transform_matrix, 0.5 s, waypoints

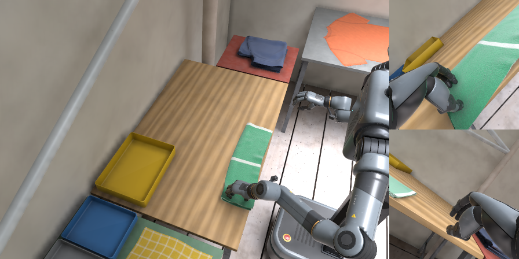R 343 -319 78, 64 1 -77, 77 2 64, 23, tips 17 27 124, 25 67 124, 6 67 125, -14 67 121. L 440 297 22, 2 -6 -100, -99 17 -3, 43, tips 16 -17 124, 26 -77 125, 6 -77 125, -15 -77 121. Base. Camera 326 991 1234, 29 -59 -75, -90 -43 0
right matrix: -0.016 0.766 0.643 0.343 1.000 0.017 0.006 -0.319 -0.006 0.643 -0.766 0.078; gripper: 0.023; thumb: 0.017 0.027 0.124; index: 0.025 0.067 0.124; middle: 0.006 0.067 0.125; ring: -0.014 0.067 0.121
left matrix: -0.169 -0.986 0.017 0.440 -0.984 0.167 -0.063 0.297 0.059 -0.027 -0.998 0.022; gripper: 0.043; thumb: 0.016 -0.017 0.124; index: 0.026 -0.077 0.125; middle: 0.006 -0.077 0.125; ring: -0.015 -0.077 0.121
base: 0.000 0.000 0.000

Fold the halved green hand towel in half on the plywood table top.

right matrix: -0.016 0.766 0.643 0.344 1.000 0.017 0.006 -0.319 -0.006 0.643 -0.766 0.078; ring: -0.015 0.067 0.121
left matrix: -0.100 -0.995 0.015 0.407 -0.993 0.099 -0.059 0.283 0.057 -0.021 -0.998 0.019; gripper: 0.047; thumb: 0.016 -0.013 0.124; index: 0.026 -0.077 0.124; middle: 0.006 -0.077 0.124
base: 0.000 0.000 0.001
